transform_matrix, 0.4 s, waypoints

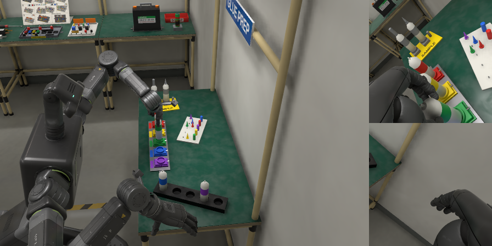R 451 -368 1022, 0 0 -100, 100 9 0, 96, tips 15 -12 123, 21 106 124, 4 106 125, -13 107 122, -28 104 102. L 433 356 896, 0 0 -100, -12 -99 0, 26, tips 15 -24 124, 24 -63 125, 6 -66 125, -10 -43 56, -22 -42 51. Base. Camera 418 -1005 1898, 8 80 -60, 99 -11 0
right matrix: -0.092 0.996 0.001 0.451 0.996 0.092 -0.001 -0.368 -0.001 0.001 -1.000 1.022; gripper: 0.096; thumb: 0.015 -0.012 0.123; index: 0.021 0.106 0.124; middle: 0.004 0.106 0.125; ring: -0.013 0.107 0.122; little: -0.028 0.104 0.102
left matrix: 0.992 -0.124 0.000 0.433 -0.124 -0.992 -0.002 0.356 0.000 0.002 -1.000 0.896; gripper: 0.026; thumb: 0.015 -0.024 0.124; index: 0.024 -0.063 0.125; middle: 0.006 -0.066 0.125; ring: -0.010 -0.043 0.056; little: -0.022 -0.042 0.051
base: 0.000 0.000 0.000

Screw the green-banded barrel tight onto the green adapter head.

right matrix: -0.092 0.996 0.001 0.451 0.996 0.092 -0.002 -0.368 -0.002 0.000 -1.000 1.022
left matrix: 0.996 -0.088 0.002 0.433 -0.088 -0.996 -0.002 0.359 0.002 0.002 -1.000 0.894; gripper: 0.011; thumb: 0.016 -0.044 0.119; index: 0.023 -0.054 0.122; middle: 0.006 -0.055 0.121; ring: -0.010 -0.042 0.056; little: -0.021 -0.041 0.052
